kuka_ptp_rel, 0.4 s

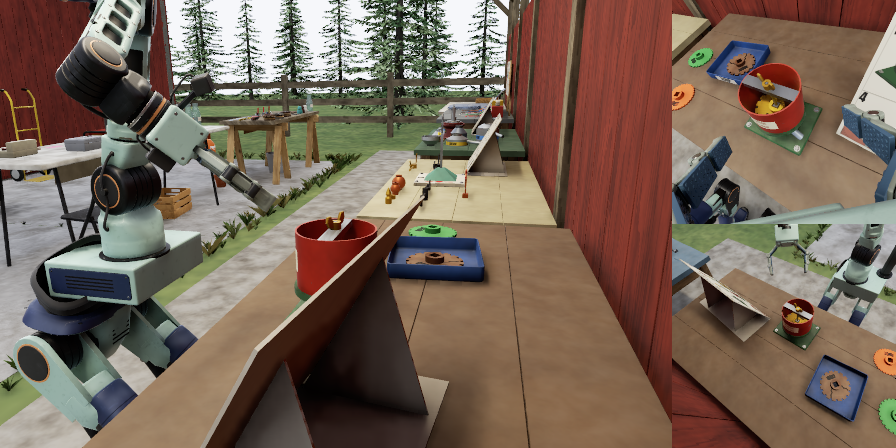R joints 10 12 -51 108 57 84 61, 426 -210 241, 58 47 -67, 64 -77 1, 138. Torso joints 224. Base. Camera 762 -947 417, -26 93 -27, 96 27 -2

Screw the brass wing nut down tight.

END
